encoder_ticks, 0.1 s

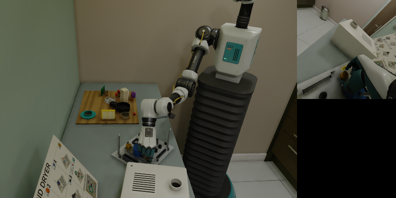R joints 40 -1 60 17 -67 -30, 640 -170 40, 0 0 -100, 88 48 0, 23, tips 15 20 124, 15 74 125, 6 44 74, -10 41 66, -21 39 60. Torso joints 433. Base. Camera 1354 149 761, -79 -39 -48, -48 88 8
2503,2036,2734,2240,1281,1707,23,15,20,124,15,74,125,6,44,74,-10,41,66,-21,39,60,433,0,0,2048

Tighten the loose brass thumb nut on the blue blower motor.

2502,2036,2736,2238,1283,1705,23,15,20,124,15,74,125,6,44,74,-10,41,65,-21,39,59,433,0,0,2048
